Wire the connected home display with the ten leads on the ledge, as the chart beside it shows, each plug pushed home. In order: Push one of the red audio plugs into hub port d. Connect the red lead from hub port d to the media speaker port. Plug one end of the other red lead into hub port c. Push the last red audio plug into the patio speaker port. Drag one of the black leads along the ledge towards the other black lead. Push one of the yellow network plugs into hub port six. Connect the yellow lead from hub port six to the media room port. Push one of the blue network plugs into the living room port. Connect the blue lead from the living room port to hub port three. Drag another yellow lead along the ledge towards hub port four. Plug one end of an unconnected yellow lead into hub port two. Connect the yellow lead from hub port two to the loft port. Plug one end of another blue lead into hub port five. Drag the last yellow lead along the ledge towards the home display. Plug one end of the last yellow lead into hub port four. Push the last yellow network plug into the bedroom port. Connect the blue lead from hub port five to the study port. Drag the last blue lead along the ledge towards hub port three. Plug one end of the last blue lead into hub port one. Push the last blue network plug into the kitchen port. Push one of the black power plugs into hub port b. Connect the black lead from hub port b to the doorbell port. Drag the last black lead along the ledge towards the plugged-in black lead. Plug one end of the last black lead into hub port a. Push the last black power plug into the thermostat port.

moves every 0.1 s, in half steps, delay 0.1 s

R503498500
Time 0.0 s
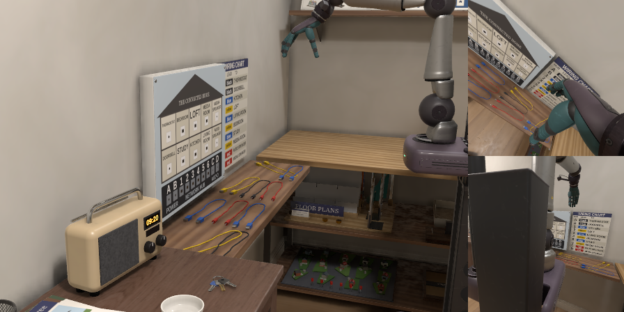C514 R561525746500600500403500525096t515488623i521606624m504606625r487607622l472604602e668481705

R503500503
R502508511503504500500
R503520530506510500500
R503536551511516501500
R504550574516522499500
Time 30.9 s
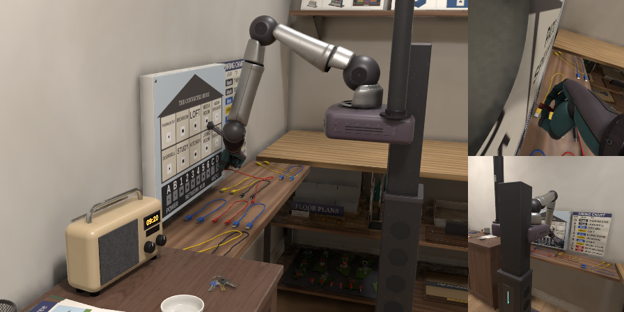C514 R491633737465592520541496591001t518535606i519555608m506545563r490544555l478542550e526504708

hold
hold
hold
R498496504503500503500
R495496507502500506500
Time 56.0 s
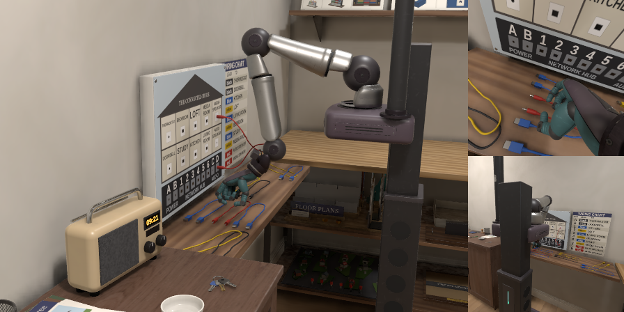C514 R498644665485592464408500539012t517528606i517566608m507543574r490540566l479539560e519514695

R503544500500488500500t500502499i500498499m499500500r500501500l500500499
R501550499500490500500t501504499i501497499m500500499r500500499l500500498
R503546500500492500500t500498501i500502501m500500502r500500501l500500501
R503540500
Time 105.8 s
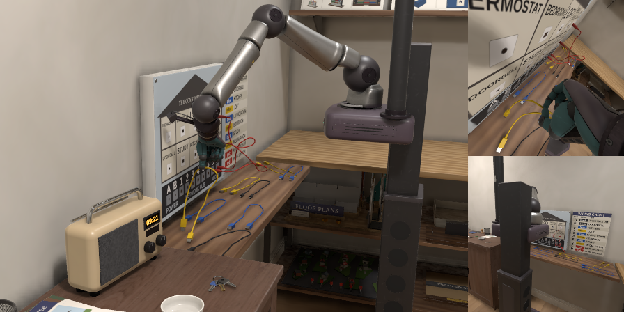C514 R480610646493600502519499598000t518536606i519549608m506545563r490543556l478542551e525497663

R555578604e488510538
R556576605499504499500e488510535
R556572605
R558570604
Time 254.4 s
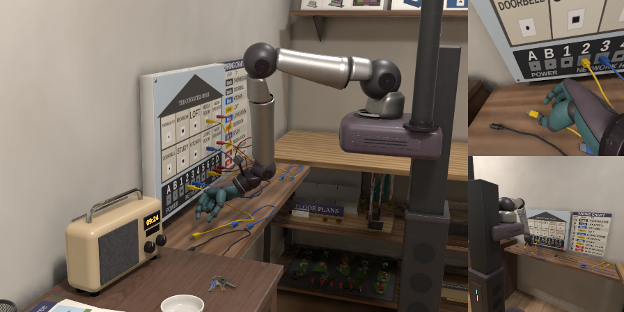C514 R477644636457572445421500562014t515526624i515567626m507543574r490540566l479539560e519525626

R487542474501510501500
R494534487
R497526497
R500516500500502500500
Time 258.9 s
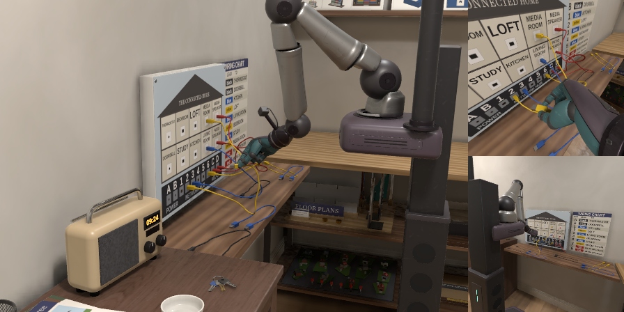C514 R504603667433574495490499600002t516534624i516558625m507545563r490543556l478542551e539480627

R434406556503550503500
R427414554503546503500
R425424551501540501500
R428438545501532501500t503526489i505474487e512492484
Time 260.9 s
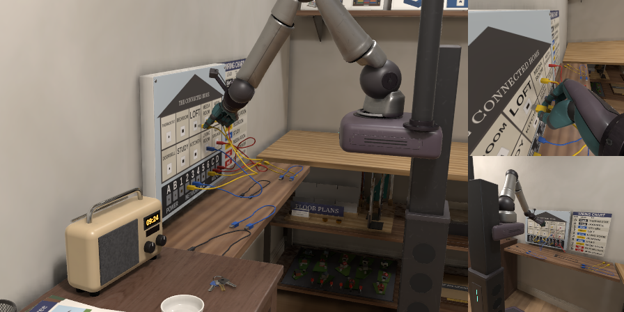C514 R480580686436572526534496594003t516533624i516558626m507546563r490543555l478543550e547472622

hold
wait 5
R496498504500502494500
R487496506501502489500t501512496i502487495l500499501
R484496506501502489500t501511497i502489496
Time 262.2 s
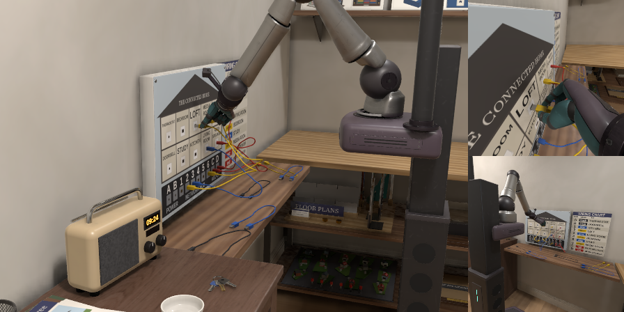C514 R477580687440575527535494594004t516533624i516558626m507546563r490543555l478542551e546473624

R494500505
R496498504t501508498
Rt502510497i502489496
Rt502512497i502487496
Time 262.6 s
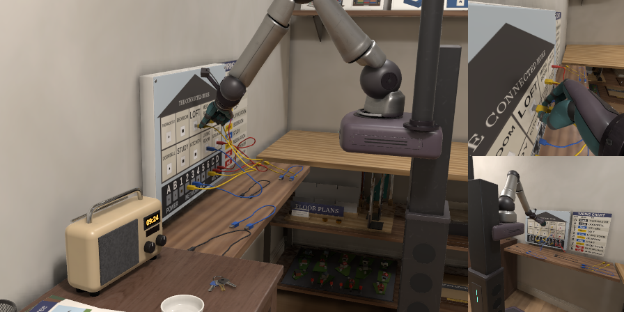C514 R476580687440575527535494594004t516533624i516558626m507546563r490543555l478542551e546473625

Rt502514496i502486495
Rt502516495i503484494
Rt502517494i503482493
R497500503t503518494i504481493
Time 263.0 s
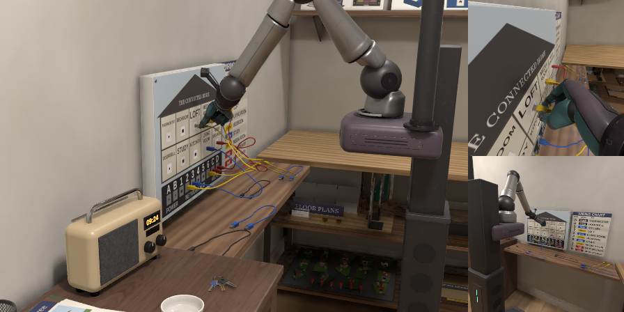C514 R476579687440575527535494594003t515534624i516558626m507546563r490543555l478542551e546473625

R494500502
R493500504t503517494i503481492
Ri500480491
hold
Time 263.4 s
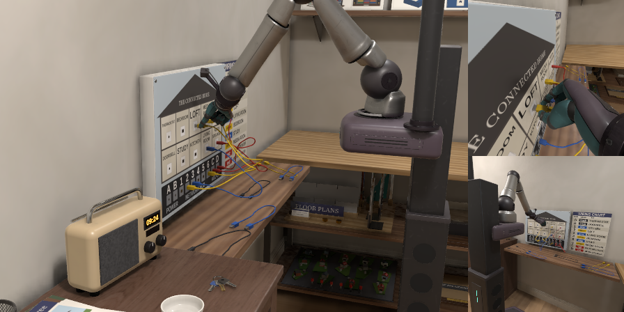C514 R475579688440575527535494594003t515534624i516558626m507546563r490543555l478542551e545473625

hold
Rt504517494i503482493
hold
hold
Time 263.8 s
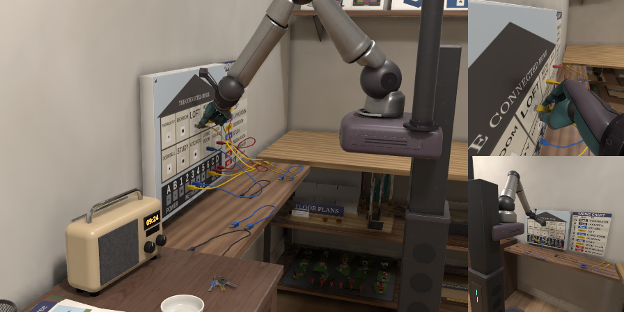C514 R475580688440575527535494594003t515534624i516558625m507546563r490543555l478542551e545474625

hold
hold
hold
R496498504t505521492i504478491
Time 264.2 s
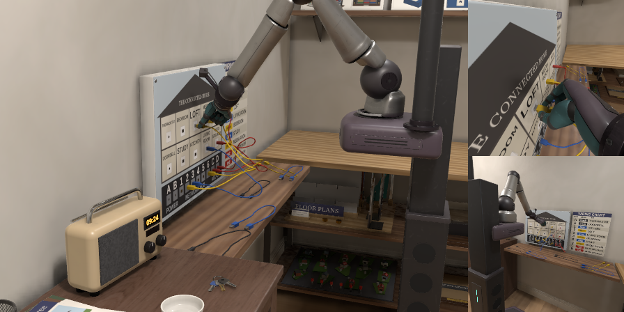C514 R475580688440575527535494594003t515534624i516558626m507546563r490543555l478542551e545474625

R490498504t506528488i506472486
R487498503i506471485
R483498505t505528488i505470485
R480500504t506528487
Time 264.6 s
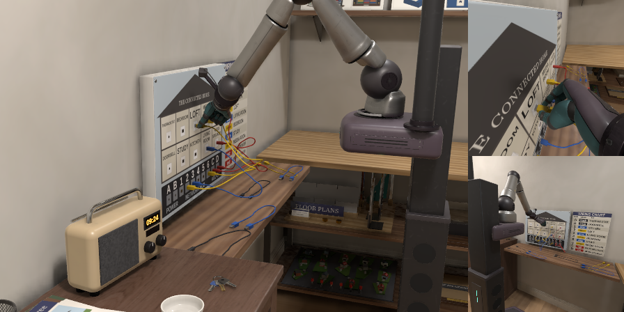C514 R474579688440576527535494594002t515535624i516558625m507546563r490543555l478542551e545474625

R477500504
hold
Rt504528488i506469484
hold
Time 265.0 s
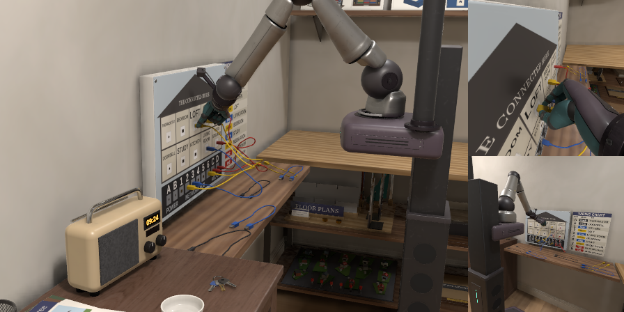C514 R473580688441576527535494593002t514535623i516558626m507546563r490543555l478542551e544475626

hold
R494500500
R500500500t504521492i505476490
Rt501507498i501491498
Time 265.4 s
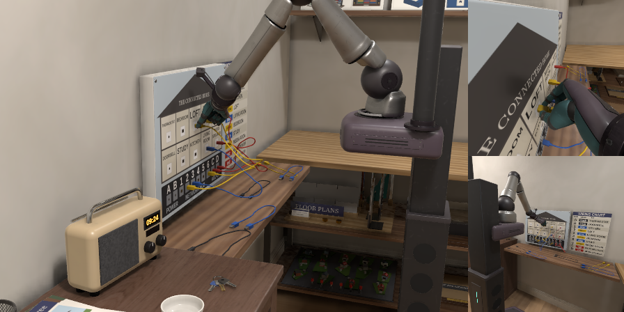C514 R473579688441576527535494593002t514535623i516558626m507546563r490543555l478542551e544474626

R499500499t500499500i500501500
Rt500497500i500503500
Rt500495500i500504499
Rt501492500i500506499m500498504r500498504l501499504
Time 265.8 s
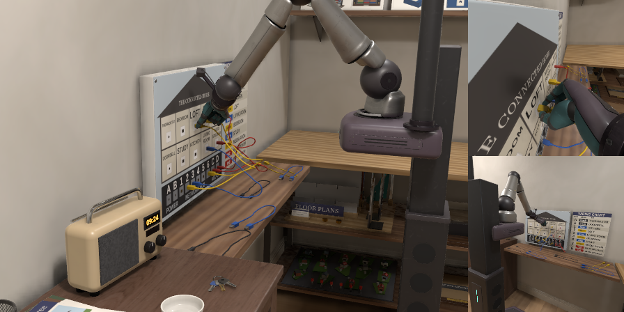C514 R472580688440575527535494594006t514533623i515562626m507546563r490543555l478542551e544474626

Rt501495501i500506499m500497505l500499503
Ri500503500m500499505r500498507l501498506
Rr500499504l500500503
Ri500499500m499500506l500500503
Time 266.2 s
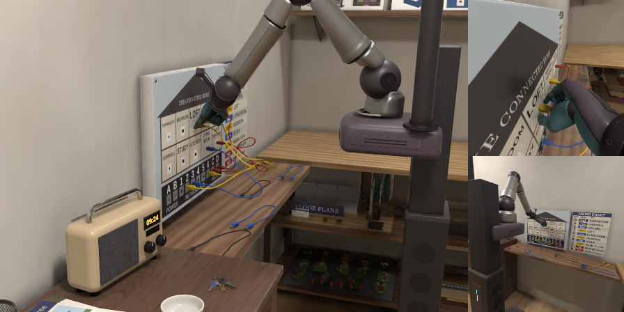C514 R472580688440575527535494594014t514527624i515568625m507543568r490541561l478540556e544474626

Rr500500502l500500502
Rm499500505
R504498502r500500502
Rr500500502l501500501
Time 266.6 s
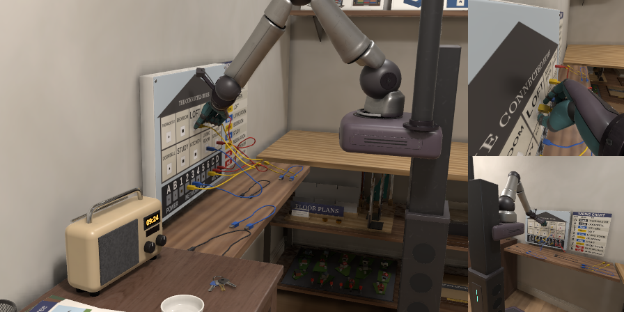C514 R472580688440575527535494594013t514527624i516567625m506543574r490541564l478540558e544474626

hold
hold
R511492498l500499501
R522484494500498500500
R539478490500496500500e531476486
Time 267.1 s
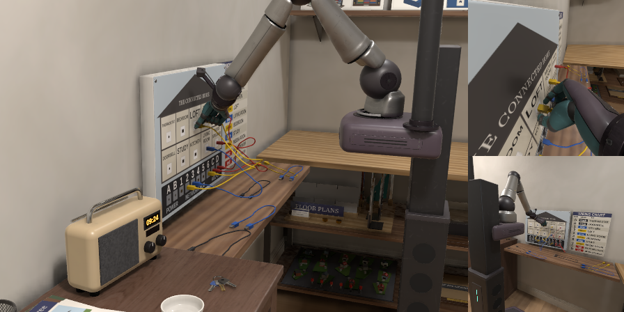C514 R474578687440575527534494594013t514527624i516567625m506543574r490541566l479539560e546473625

R555480483500490500500t500499500i499500500
R575490476500482503500
R594504470500474503500
R605522468498466504500
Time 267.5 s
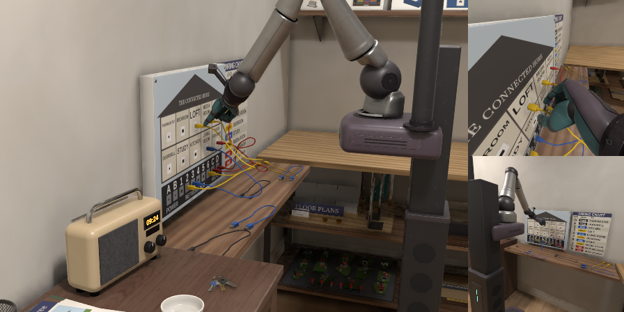C514 R484577683437575522526494596014t514526624i515567625m506543574r490541566l479539560e553468622

R610536467497460503500
R607548467496456501500
R604556466496452501500t501500500
R595560466493450501500
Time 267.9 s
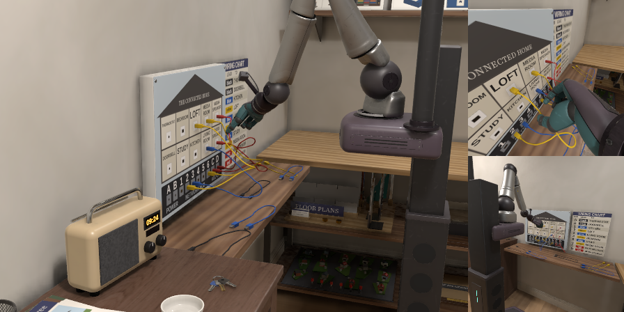C514 R501584677433574506503495600014t515526624i515567625m506543574r490541566l479539560e555466625

R587562465493450501500
R580564466492450500500
R573564470492450500500
R567566476492448500500
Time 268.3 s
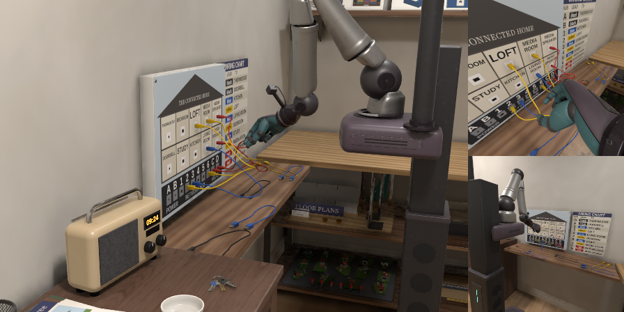C514 R515594671435574484474498597014t515526624i515567625m506543574r490541566l479539560e544474638

R559568479492450500500
R553572485492450500500
R543574488494450500500
R536578495496450501500e445628576
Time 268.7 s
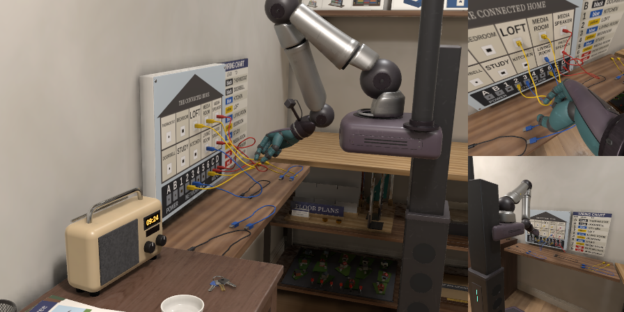C514 R524606666443574463448503585014t515526624i515567625m506543574r490541566l479539560e532492653

R526580499496450501500e455624561
R513580502497450503500e465612548
R500578503499450501500e476602530
R486574505500450503500e479584516
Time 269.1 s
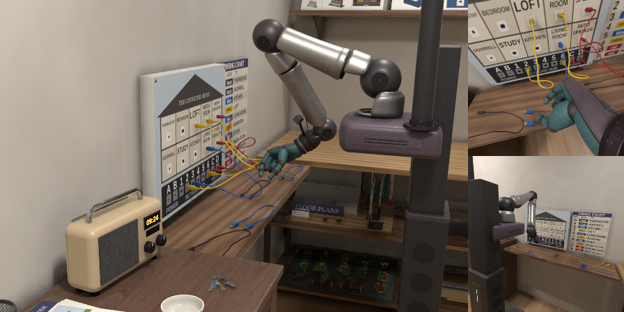C514 R527619665456572447426503567014t515526624i515567625m506543574r490541566l479539560e526511662

R476570506501450501500
R467564502503454503500
R465560499505458503500
R464556492505466503500
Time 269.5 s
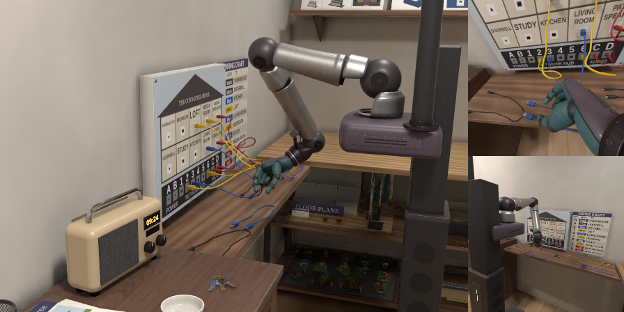C514 R523631666471572438410502544014t515526624i515567625m506543574r490541566l479539560e523523662

R467554487504472502500
R476548482503482500500
R483538481501490501500e491532481
R492524485501496501500e495522488
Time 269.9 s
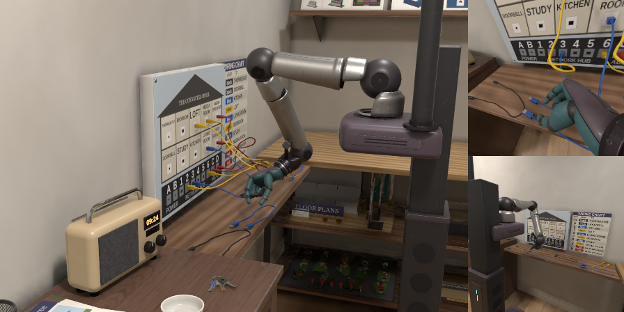C514 R518639663479573436405500532014t515526624i515567625m506543574r490541566l479539560e522529660

hold
hold
hold
R500502494500506500500
R499504484500514500500
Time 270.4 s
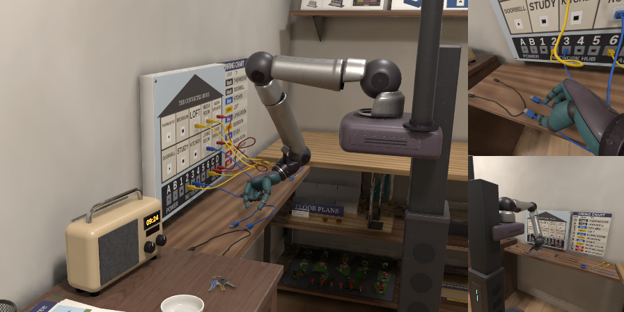C514 R517641662478574436405500532014t515526624i515567625m506543574r490541566l479539560e521531660

R500510473499522501500
R498516464497528503500
R499526460496530501500
R497536460497528500500
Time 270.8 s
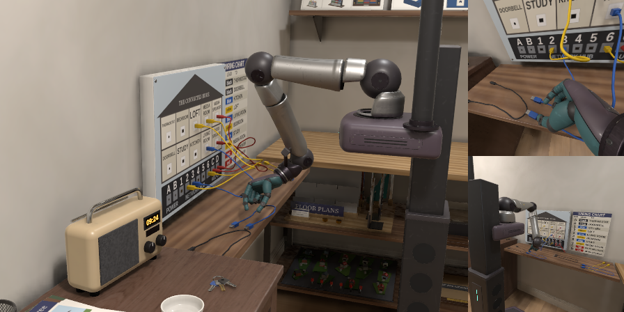C514 R516643658470573438410500543014t515526624i515567625m506543574r490541566l479539560e521532659

R498540467499522501500
R497540479500514500500
R499534490e499534493
R500526494
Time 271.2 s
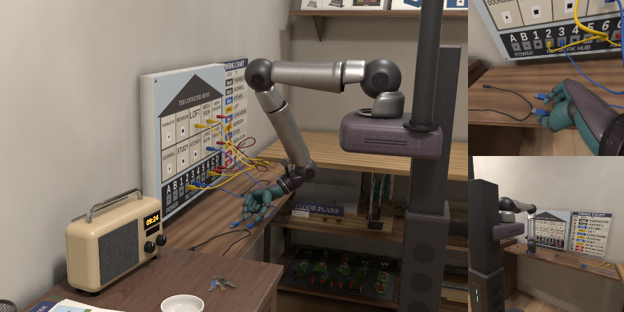C514 R515650653463572442416500554014t515526624i515567625m506543574r490541566l479539560e521538659

R500516497
R501510499
hold
hold
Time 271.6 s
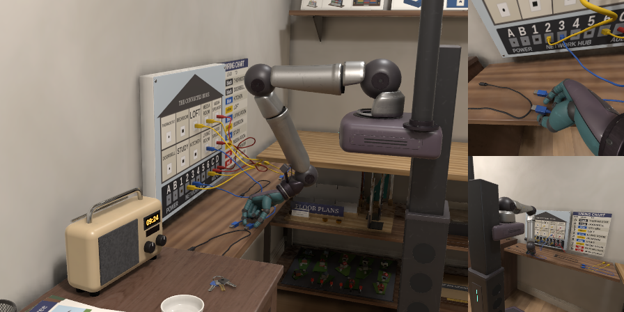C514 R515653652463572442416500554014t515526624i515567625m506543574r490541566l479539560e521540658

Rt499500500
Rt499505500i500495500
hold
Rt499505500
Rt499505500i500494500
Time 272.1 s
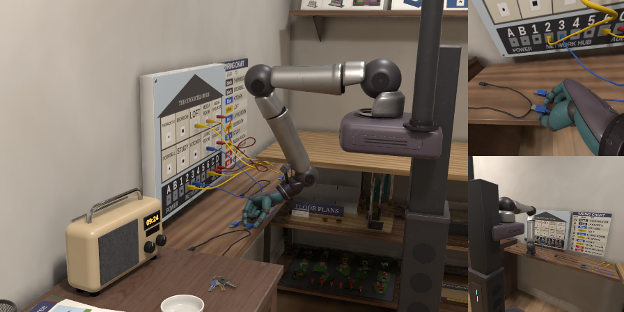C514 R515653652463572442416500554009t516530625i515564626m506543574r490541566l479539560e521540658

Rt499505500
Rt499505500i501494500
hold
Rt499505498i501494498m500500499l500500499
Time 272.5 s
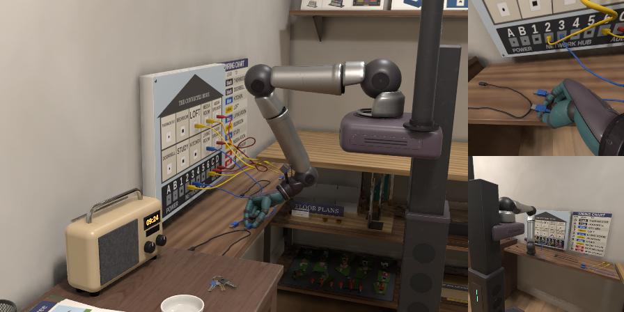C514 R515653652463572442416500554004t516533625i516560626m506543574r490541566l479539560e521540658

Rt500510496i502490496m501500497r500500497l501500498
Rt500514495i502486495l501500497
Ri502488496m500500497r500500497
Rt500509497i501492497m500500497r500500497l501500497
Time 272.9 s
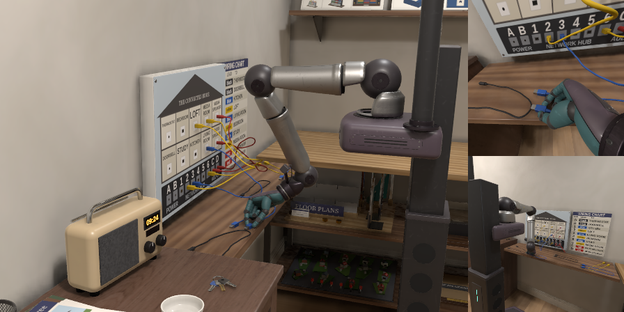C514 R515653652463572442416500554003t516534624i516558625m506544571r490541563l479539557e521540658

Rt499506498i500495498m500500497r500500497
Rm500500497r500500497l500500498
Rm500500497l500501498
Rt500508498i501493498m500500497r499501498
R501498501l500501499
R501492501t500513496i502489496l500501499
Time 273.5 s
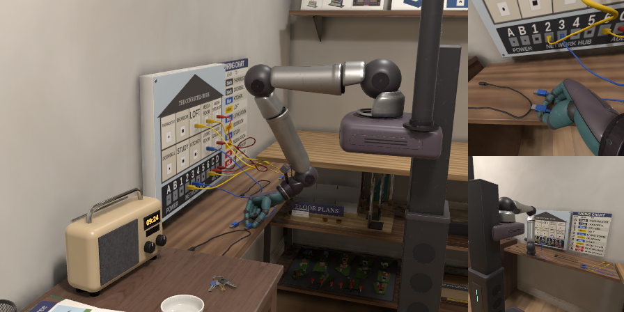C514 R515653652463572442416500554003t516533624i516559625m507544566r490541559l479540554e521540658

R504482502t500515495i502487495m500501498r500501498l500501499
R507470505499502501500i502486495l500501498
R512458508499504501500t501514496m500501498r500501498
R520446517500508500500r500501499l500501499
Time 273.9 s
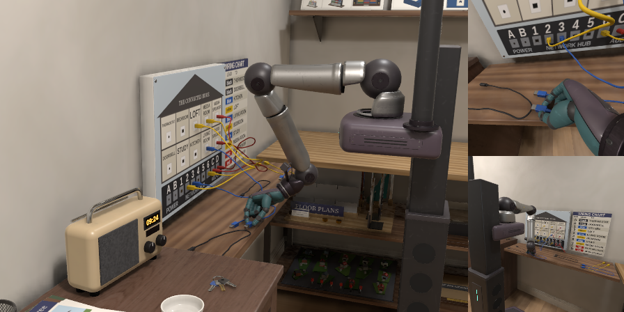C514 R515650652462572442416500554003t515534624i516559625m507545564r490542557l478541552e521537659

R533436525500512500500
R545426538500520500500e509450522
R552422550499528501500
R553424557500538500500t502515495i503485495m500500499r500501499
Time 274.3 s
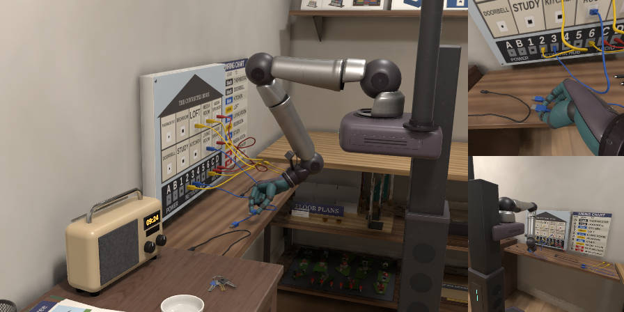C514 R521639657458572445421500561003t515534624i516559625m507545564r490543556l478542551e522529662

R548432559500544500500t502518493i503482493
R535444557500548500500t503521492i504479492
R524454554499548501500t503524490i504476489
R510462550499548501500t503521492i503479491l500500499e519456521
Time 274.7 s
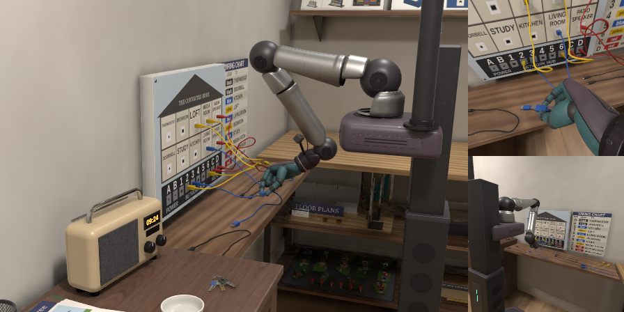C514 R527628667445572458439500579002t516535624i519559626m507545563r490543556l478542551e526520669

R494470548500548500500t502513496i499486495e516450509
R468476545501550501500
R442482543501550501500t503513496
R412492543501550501500t504516494i501483493
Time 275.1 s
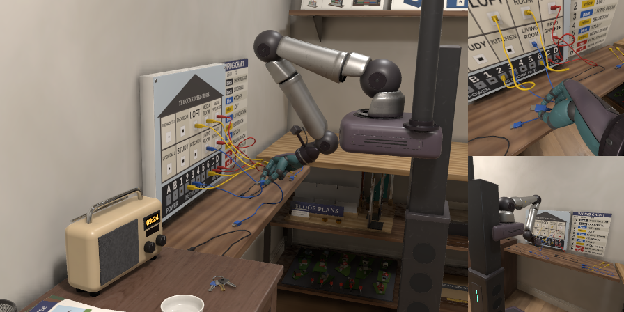C514 R525623676435572475464500593003t516534624i517559626m507545563r490543555l478542550e529511670

R393502542501548499500t503520493i502480492
R390508545501548499500t503523491i503477490
R401514545501548499500t501526489i505474488e494478457
R418516549501550499500t501529488i505471486e490494461
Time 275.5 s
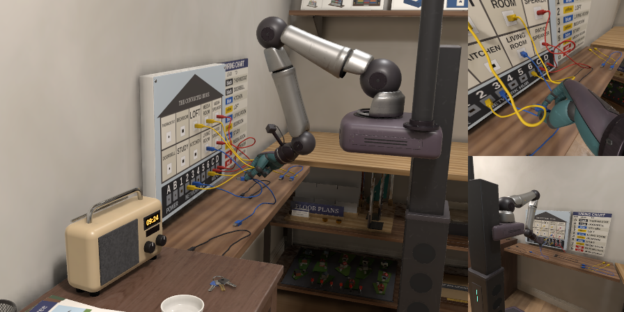C514 R506624686431572497494499600002t517535624i518559626m507545563r490543555l478542550e529504665

R430516551503550497500t502530487i503470485e488504468
R440514550503546497500e490508480
R446512548501542499500i505469485e491512484
R449510542501534499500
